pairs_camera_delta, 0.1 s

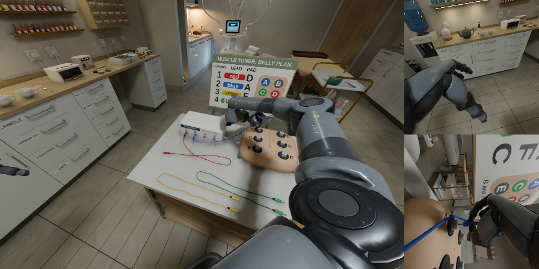R 347 -64 783, 79 57 23, 47 -79 39, 0, tips 14 33 108, 24 52 110, 6 45 63, -14 43 56. L -565 97 387, 6 33 94, 97 19 -13, 71, tips 17 13 122, 29 -105 124, 6 -44 75, -13 -40 67. Base. Head -27 42. Camera 597, 0 -74 -67

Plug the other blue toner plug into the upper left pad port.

R: position x=-2 y=+8 z=+7 rotation rx=+3.0 ry=+0.0 rz=-0.7 thumb thumb_x=+7 thumb_y=+24 thumb_z=-14 index index_x=-1 index_y=-22 index_z=-18 middle middle_x=+0 middle_y=+0 middle_z=+0 ring ring_x=+0 ring_y=+0 ring_z=+1 | L: position x=+0 y=+0 z=+1 grip=+1 thumb thumb_x=+0 thumb_y=+0 thumb_z=+0 index index_x=+0 index_y=+0 index_z=+0 middle middle_x=+0 middle_y=+0 middle_z=+0 ring ring_x=+0 ring_y=+0 ring_z=+0 | base forward=+0 left=+0 turn_left=+0.0 | head pan=+0.1 tilt=+0.0
